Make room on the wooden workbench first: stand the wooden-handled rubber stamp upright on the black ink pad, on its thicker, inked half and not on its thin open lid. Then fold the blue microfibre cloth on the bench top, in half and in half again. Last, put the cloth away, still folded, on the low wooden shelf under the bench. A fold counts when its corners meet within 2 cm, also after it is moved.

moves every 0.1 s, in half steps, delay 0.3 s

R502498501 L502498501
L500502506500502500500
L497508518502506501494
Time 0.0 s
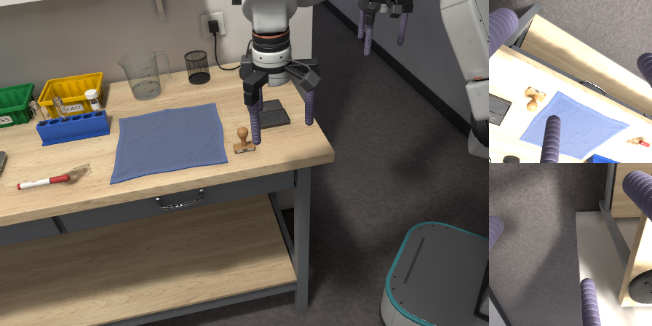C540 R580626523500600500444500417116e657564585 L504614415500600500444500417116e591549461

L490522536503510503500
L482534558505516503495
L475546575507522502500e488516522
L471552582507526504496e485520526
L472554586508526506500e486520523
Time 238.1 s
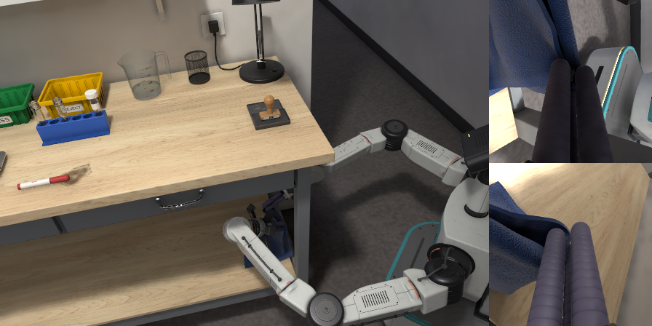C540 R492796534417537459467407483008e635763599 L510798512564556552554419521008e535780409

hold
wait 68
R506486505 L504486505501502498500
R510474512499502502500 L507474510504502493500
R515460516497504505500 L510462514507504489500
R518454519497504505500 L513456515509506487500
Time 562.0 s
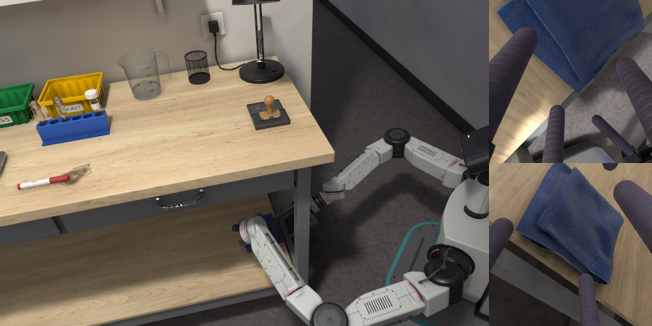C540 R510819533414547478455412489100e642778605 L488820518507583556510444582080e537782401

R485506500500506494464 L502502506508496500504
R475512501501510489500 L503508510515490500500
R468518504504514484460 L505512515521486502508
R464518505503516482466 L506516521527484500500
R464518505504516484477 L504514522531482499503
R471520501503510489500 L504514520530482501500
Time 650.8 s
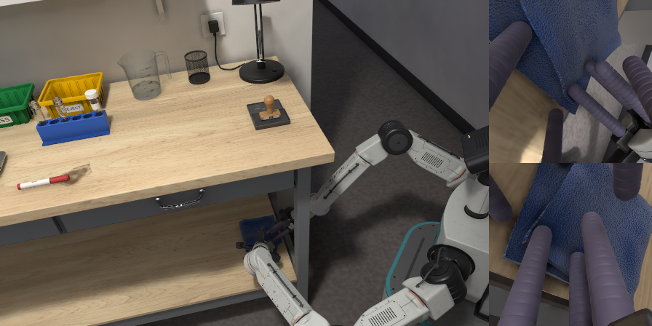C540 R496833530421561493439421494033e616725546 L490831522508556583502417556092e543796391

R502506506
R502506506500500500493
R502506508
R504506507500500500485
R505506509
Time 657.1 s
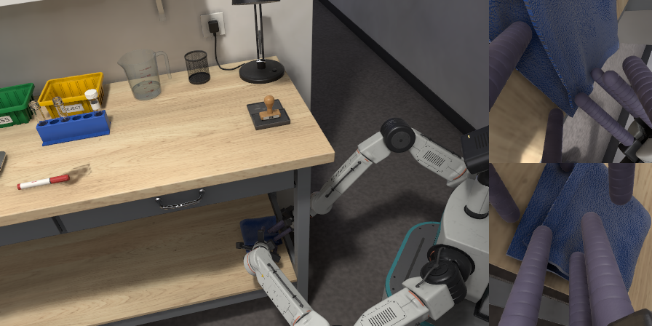C540 R498830529421561492440421494033e618723546 L490831522508556583502417556091e543796391

R533470513496486516500e535510588
R533472511498486513514e536516583
R526478509497490511500e531516566
R518482505499494509500e520514546
R509492501e509510524
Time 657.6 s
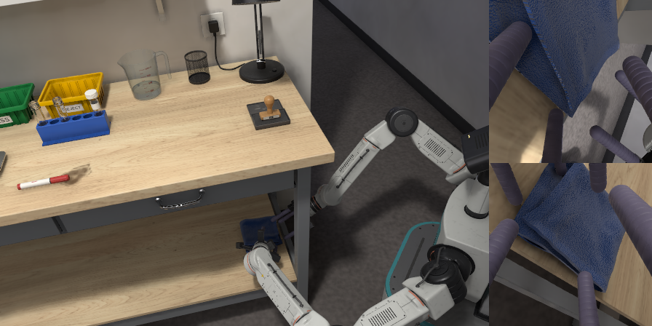C540 R507822532416551482450414490096e626721564 L490831522508556583502417556091e543796391

R502496501e501506510
Re499506504
hold
hold
L502496499
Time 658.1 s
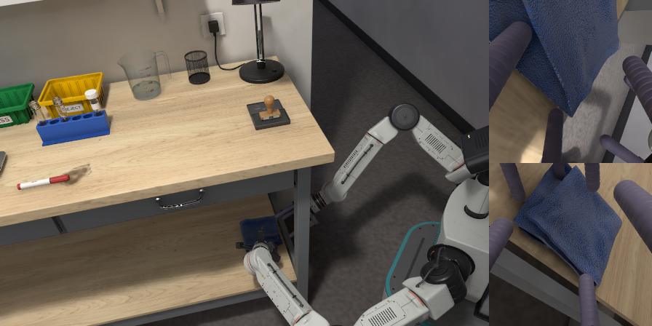C540 R510819533414547479455412488100e631723574 L490831522508556583502417556092e543796391

L502486499
L500478500
L500474500498502501497
L499474496490502501500
L498476492482502503493
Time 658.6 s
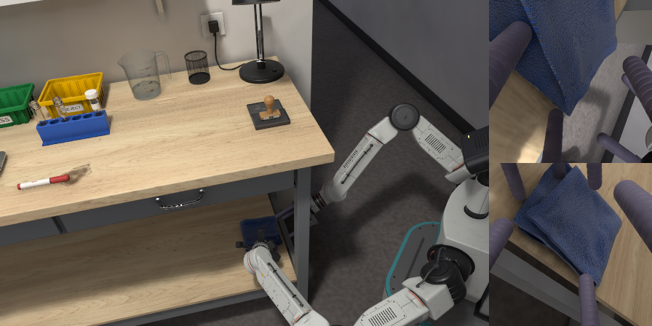C540 R510819533414547479455412489100e632723575 L490829522508556582502417556092e543796391

L495478489473502506500
L494480487466504506497
L493478485466504506500
L493480485469504507500
L495484489476502505500
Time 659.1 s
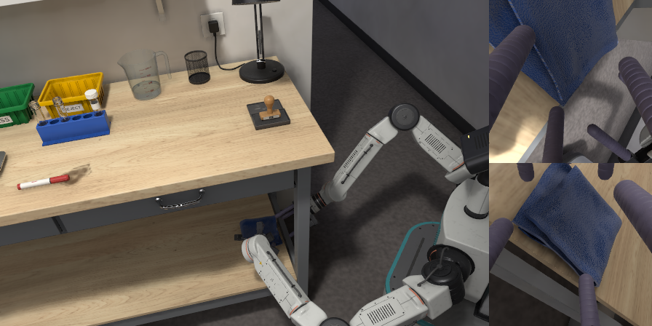C540 R510819533414547479455412489100e632723575 L489824520508569572505427568082e541790393

L498490494486502502500e494494521
L501494498492500502500
hold
L500498500
hold
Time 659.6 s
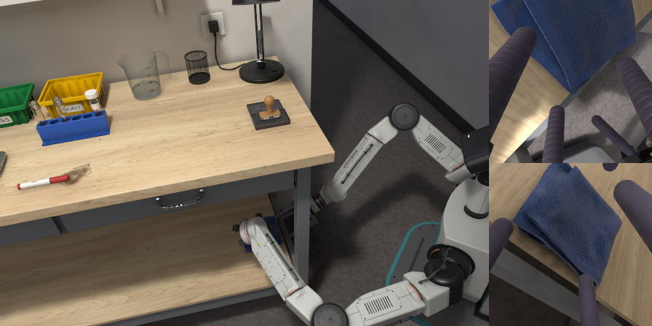C540 R510819533414547479455412489100e631723575 L488820518507583556510444582082e537782401

hold
hold
R502500501499498504495
R506504505497498509483
R507512508495500516500e499542538
R510516512494500523468e500560548
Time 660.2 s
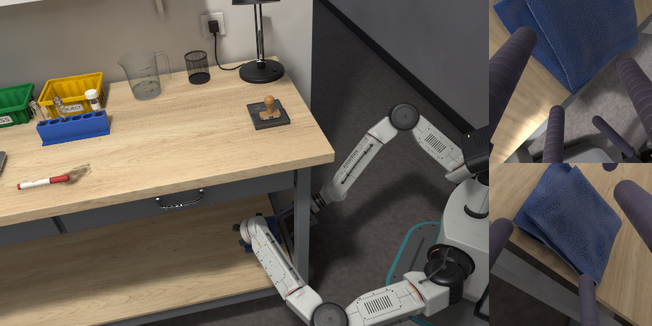C540 R510819533414547479455412489100e631723575 L488820518506583555510444583082e537782401

R515520514494500529500
R515522516492500534486
R510522512492502534500
R506524506492502534489
R501524502492504534500
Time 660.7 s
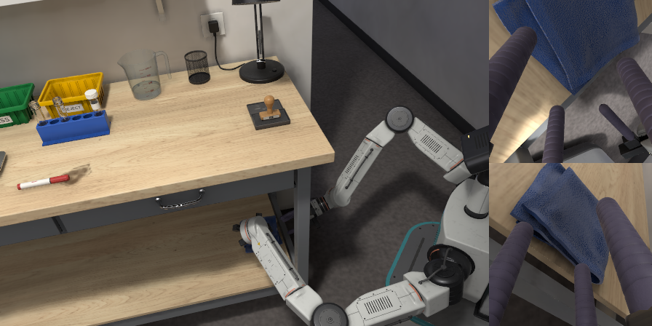C540 R512823535408531477470405492066e632735586 L488820517506583555510444583082e537782401

R500528500492504534492
R500524500493504533500
R500520500494504529497
R499514498496504520500
R502508499495502512500
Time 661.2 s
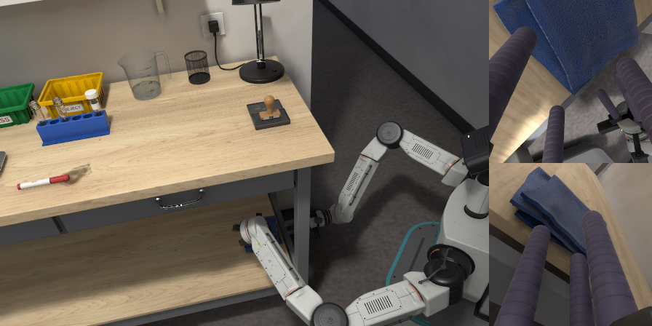C540 R513830537402499478501400500033e630762595 L488820517506583555510444583082e537782401

hold
R500500500501500502500
R500498500
hold
R501496502500500500504
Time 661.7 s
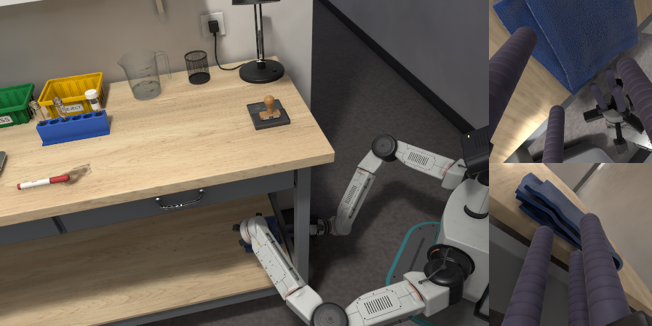C540 R513834537403483481517402504030e628775594 L488820518506583555510444583082e537782401

R498496501503500497500
R496494501506502494514
R492490502512502486500
R489488503517502480512
R489484503522502477500
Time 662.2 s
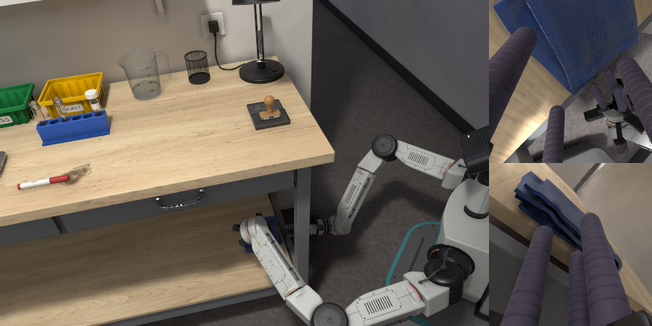C540 R512834537403484481516401502039e628775594 L488820517506583555510444583082e537782401

R489484505523504472512
R487484506525504472500
R487484506525504472512
R488484508525504472500
R487482506523504472511
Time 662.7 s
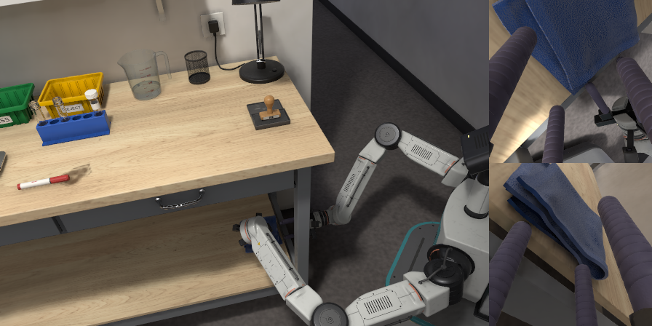C540 R509831538402508483495402483069e628758592 L488820518506583555510444583082e537782401

R489486505523504474500
R492486507522504477505
R494492506517504480500
R493498504510504486500
R490502501
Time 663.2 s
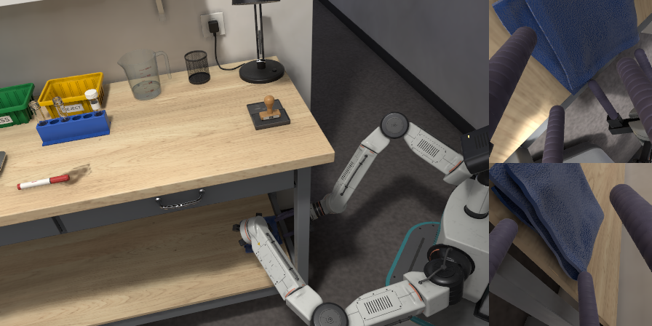C540 R506827540407535491471412462097e626735578 L488820517506583555510444583082e537782401

R487502498
R485500498
R487498498
R487496498
R487496498498500499500
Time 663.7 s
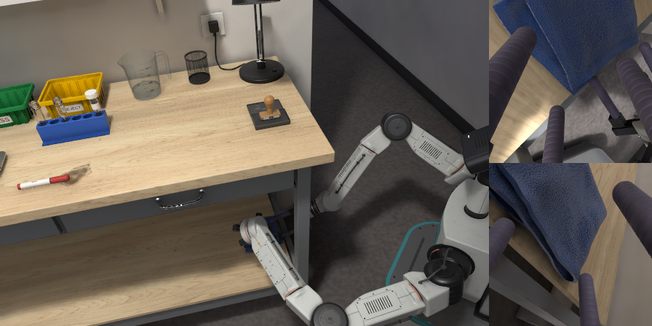C540 R503827540410543495463418457098e623727567 L488820518506583555510444583082e537782401

R489496499495500497500
R494494502491500499500
R497494505484500496500
R498496507478500496500
R495500506475500495500
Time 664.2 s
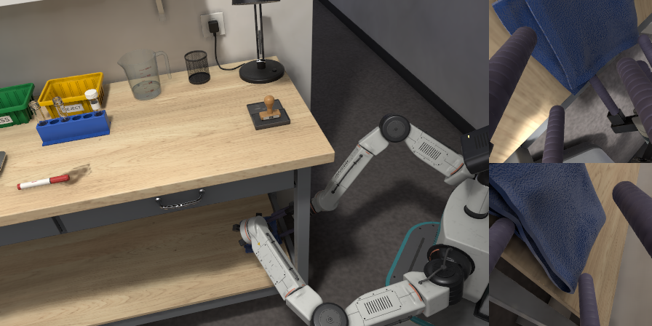C540 R499827540411544494462417459098e622729566 L488820517506583555510444583082e537782401

R495504506477502494500
R497508505482502497500
R501510504487500498500
R501508502491500499500
R501508502491500499500
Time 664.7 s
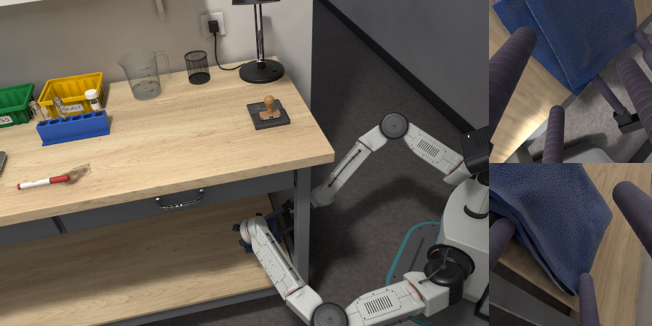C540 R498828541413546486457413477098e625735577 L488820517506583555510444583082e537782401

R500510500491500499500
R501510502
R501506502498498499500
hold
R502504499
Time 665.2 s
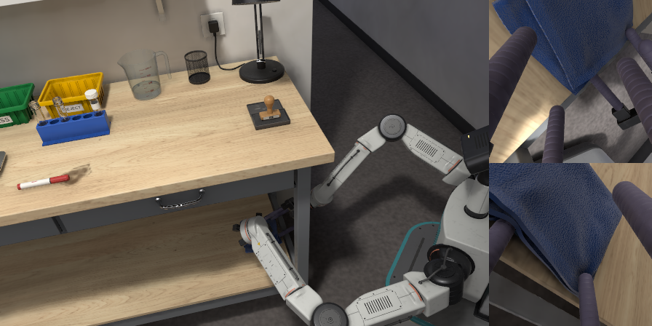C540 R498830542413546482456412484097e626741583 L488820517506583555510444583082e537782401

hold
R502504499498502499505
R501504498
R499502496498502499510
R499502496498504499500
R499504496498504499506
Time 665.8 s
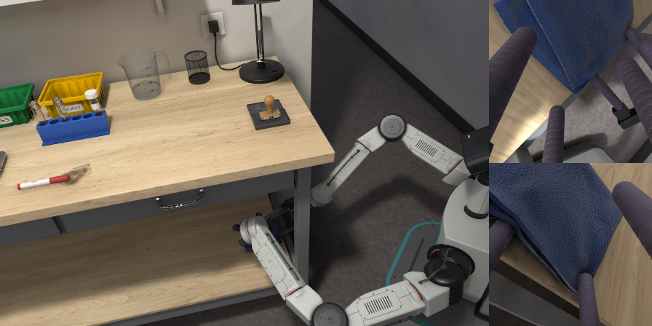C540 R498830542413546482456412485097e626742583 L488820517506583555510444583082e537782401

R501502496
R501504498498502499500
R499504498498502499500
R501504498
hold
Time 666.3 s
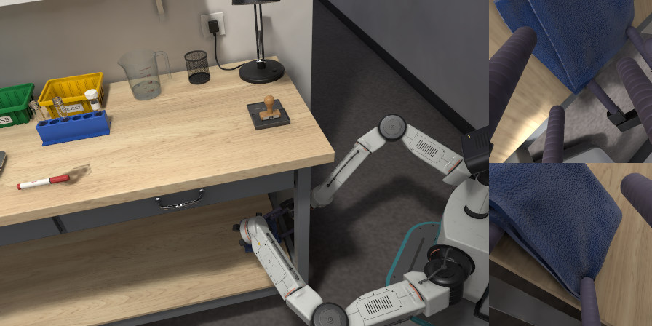C540 R497830541413546484456412486112e625740581 L488820517506583555510444583082e537782401

hold
R501500498502500499500
R501496498504500501500
R503492495507500502500
R503488497509500501500
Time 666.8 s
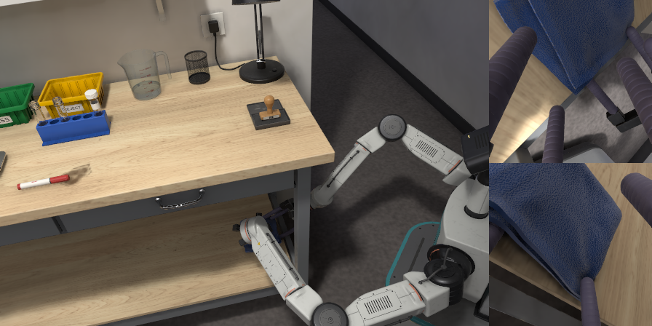C540 R497830541413546485455412486112e625740580 L488820518506583555510444583082e537782401

R510488499511500501500
R516490499509498503497
R519492500509498503500
R520494502509498501496
R521492500509498501500
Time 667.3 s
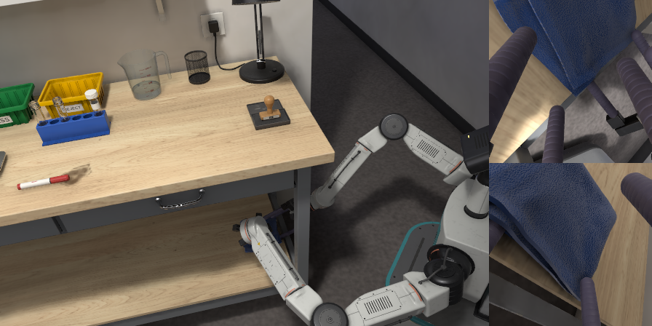C540 R498828540412546488457412478113e624735576 L488820517506583555510444583082e537782401

R523492499507498502497
R524484489498498499500
R521476479486498496496
R522470470477498494500
R522470470474498496500
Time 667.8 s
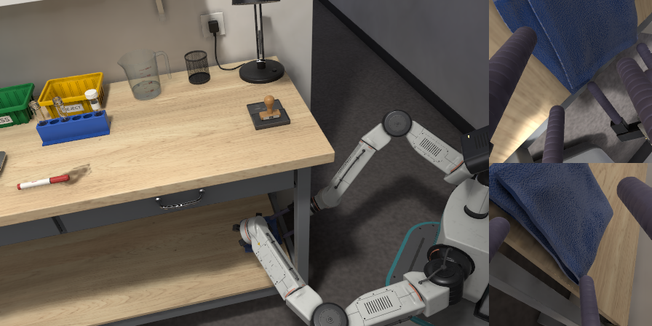C540 R504826540412546490459414471106e626730575 L488820517506583555510444583082e537782401

R516474478480496496500
R510484486487496498500
R506490492
R503498497498500499497
R500498500500500500497
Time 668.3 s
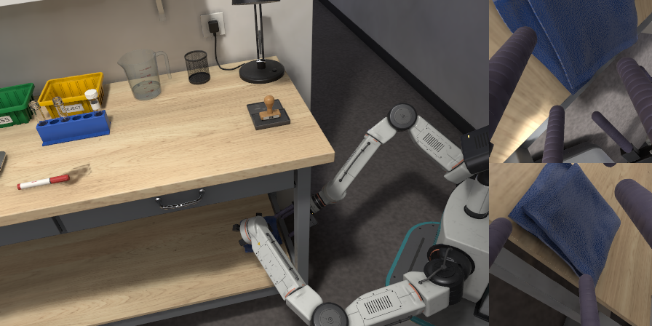C540 R509819533414547479455412487102e633729581 L488820518506583555510444583082e537782401

R500498500500500500500
hold
hold
hold
R503500503499500504497
R504504505499500509484
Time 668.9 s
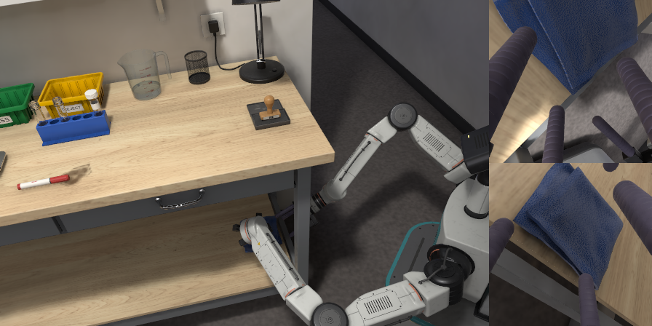C540 R510819533414547478455412488099e633729583 L488820517506583555510444583082e537782401

R507512508495500516500
R512516511494500523483
R515520514492500530500
R513518515492500534486
R510522514492502534500
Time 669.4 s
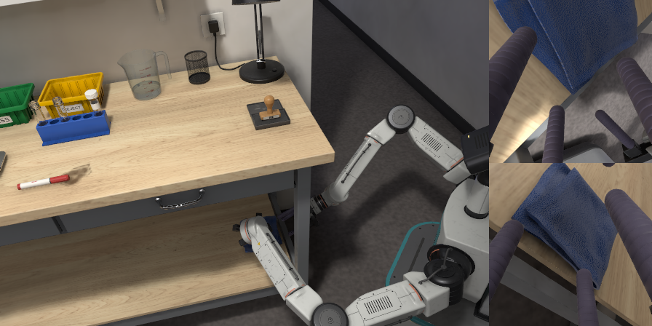C540 R511821534411539477462408491078e634736589 L488820517506583555510444583082e537782401

R507522508492502534489
R503522503492502536500
R500522500492504536492
R499522498493504531500
R499518498494504527497
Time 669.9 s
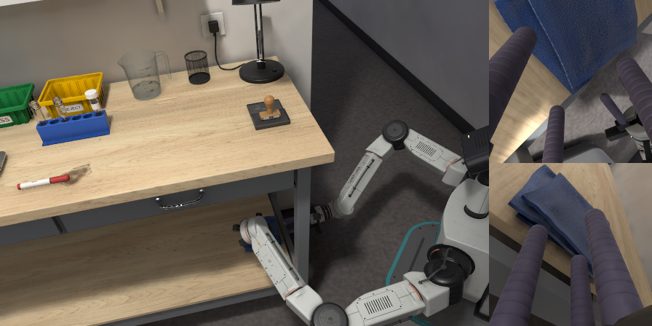C540 R513827537403509477491400498041e640766603 L488820517506583555510444583082e537782401

R502512499494504523500
R501508498496502514500
R500502500498500507500
hold
hold
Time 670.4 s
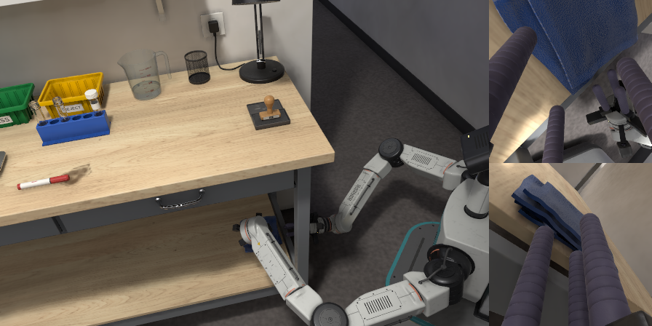C540 R513833537403484481516401503030e639789602 L488820518506583555510444583082e537782401

hold
R500496500503502497504
R496494501506502492515
R492490502510502486500
R490488501517502480525
R488486502522502477500
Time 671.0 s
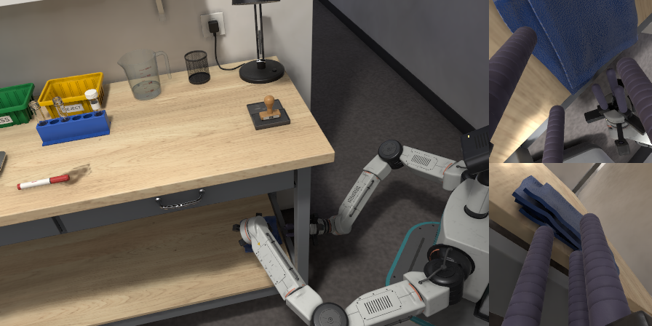C540 R513833537403483481516401503030e639790601 L488820517506583555510444583082e537782401

R488486502523502474513
R486486502523504472500
R488486502523504472514
R489486503523504472500
R489486503523504472512
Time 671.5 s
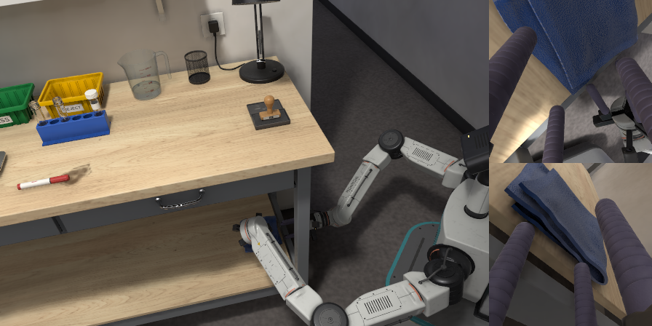C540 R510830538402504482498401486072e637775601 L488820518506583555510444583082e537782401

R489484503523504472500
R491486505521504473505
R493492504516504478500
R495498504510502486500
R492502502
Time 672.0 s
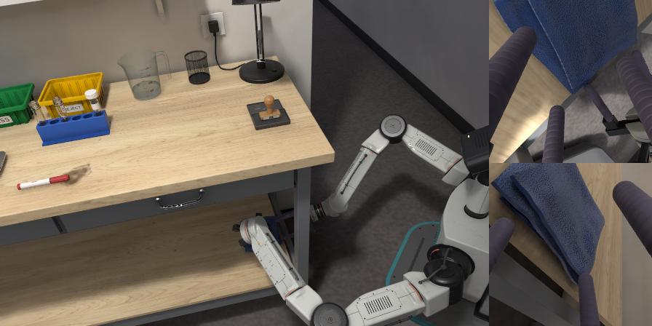C540 R506827538406532489473410466098e630747590 L488820518506583555510444583082e537782401

R487502500501500498503
R485500498499500498500
R487496498
R489496497
R487496498498498501500
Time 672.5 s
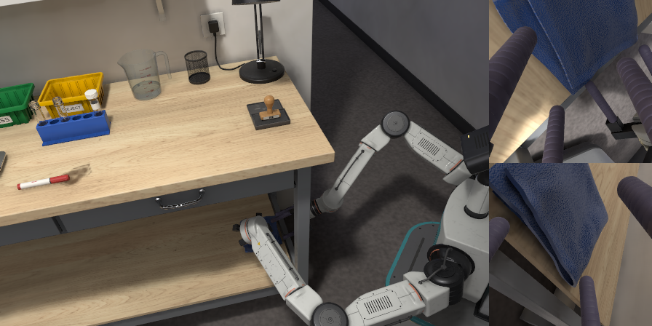C540 R503827539410544493463417458106e627736580 L488820518506583555510444583082e537782401

R490496501494498500500
R495494504491500499500
R495490504486500496500
R497490503484502495500
R495496506482506497500
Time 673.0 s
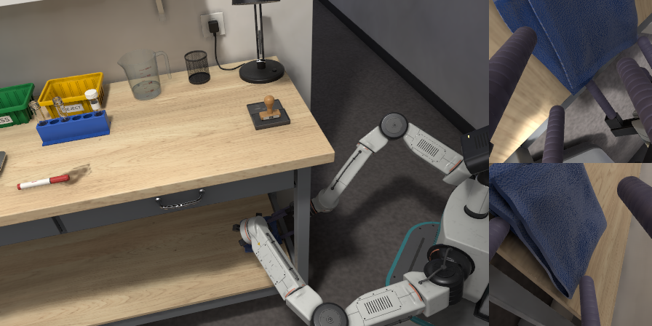C540 R500827538411544492462416460106e625737579 L488820517506583555510444583082e537782401

R491502505483512499500
R491506505484514496500
R493504504486512496500
R495506506489508497500
R499510504489504499500
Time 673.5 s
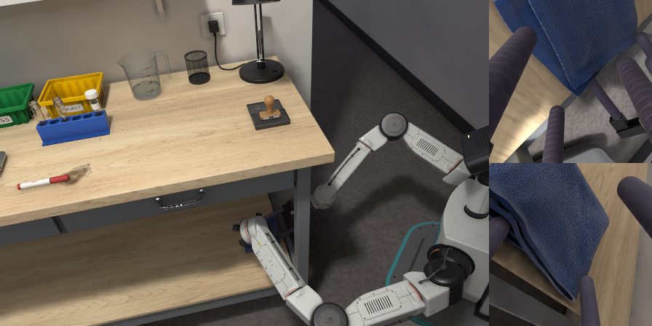C540 R498826540412546490458413475106e626740582 L488820518506583555510444583082e537782401

R501510504492502500500
R501510502492502500500
R501508502492502500500
R503508503494502500500
R502508501
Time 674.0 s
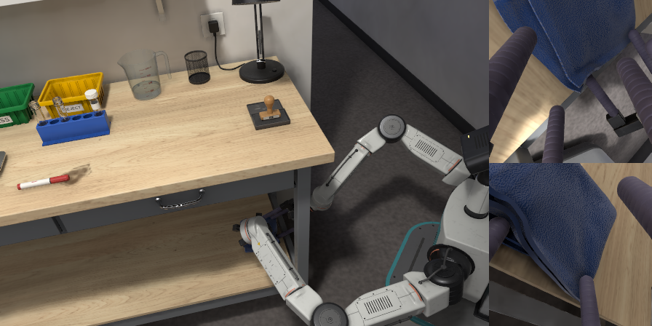C540 R497829541412547490455412487106e625743583 L488820518506583555510444583082e537782401

hold
R502506499499500498500
hold
hold
R501504498498502499504
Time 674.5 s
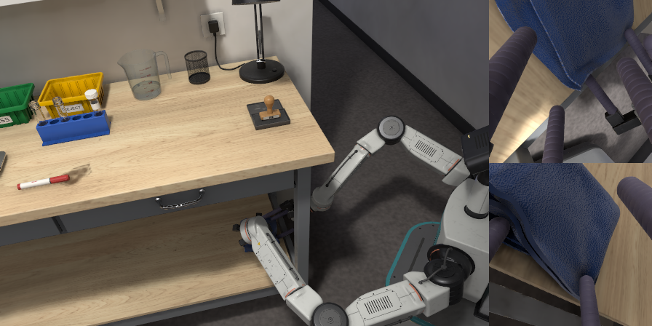C540 R497830541412546490455411492106e626746585 L488820517506583555510444583082e537782401

R501504496498504499507
R500504494
R502504493499502498509
R501506496499504498500
R501506496
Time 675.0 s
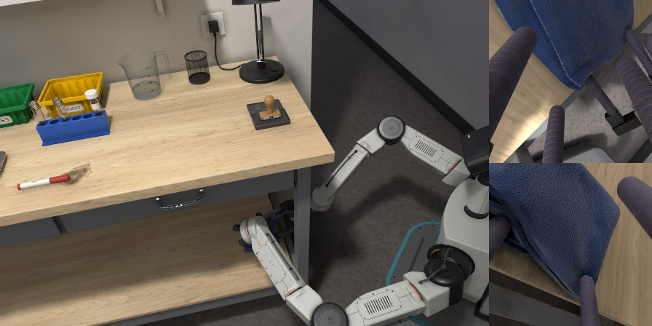C540 R496829541412546491454411493106e625745584 L488820518506583555510444583082e537782401

hold
hold
hold
R503500495508500500500
R504496493515500502493
R503498491513502500500
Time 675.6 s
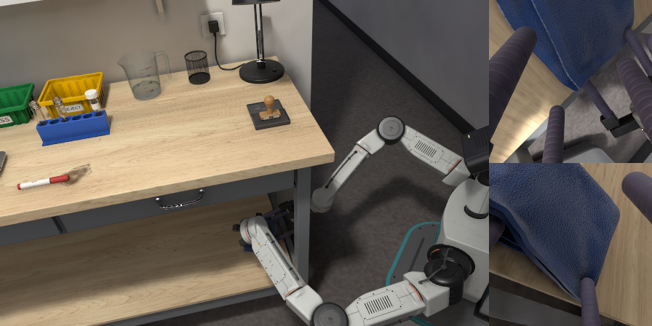C540 R496829540412546493454411493115e624744582 L488820518506583555510444583082e537782401

R503504491506502500491
hold
R503502497
R504506499496500499500
R502508499489500499500
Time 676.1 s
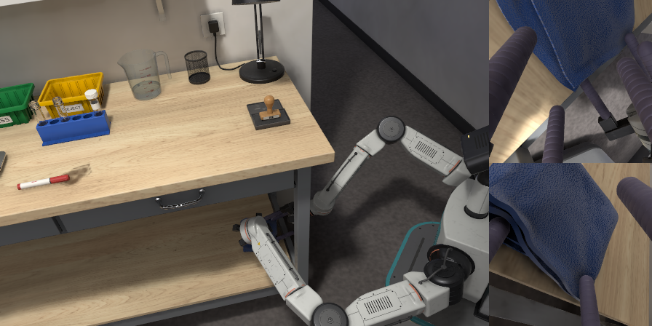C540 R496829538411546497454412486105e622741578 L488820517506583555510444583082e537782401

R502508501489500499500
R502508501491500499500
hold
R502504499498498499505
R501504498
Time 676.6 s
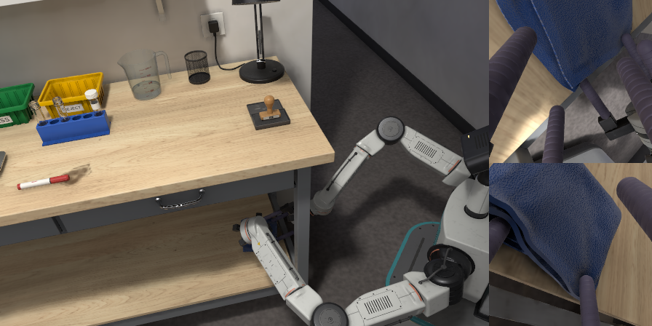C540 R497829539411546495454411492105e623743581 L488820518506583555510444583082e537782401

R501504498499498498508
R501504496
R501504498
hold
hold
